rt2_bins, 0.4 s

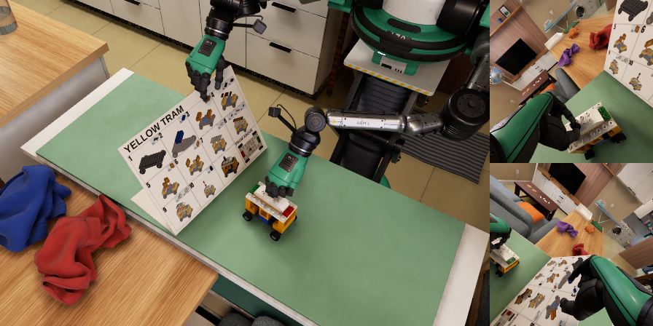R 501 -338 333, 0 0 -100, 100 0 0, 23, tips 15 20 124, 15 73 126, 7 44 74, -10 40 66, -21 39 60. L 569 -97 157, 0 -2 -100, -99 11 0, 4, tips 15 -33 124, 16 -58 125, 7 -45 63, -10 -43 56, -22 -42 51. Base. Camera 1111 146 1017, -53 -33 -78, -53 85 0

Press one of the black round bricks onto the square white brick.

0 128 128 128 128 128 128 193 128 128 128 128 128 128 128 128 128 128 128 128 128 128 128 127 129 127 128 128 128 255 128 128 128 128 128 128 128 128 128 128 128 128 128 128 128 128 128 128
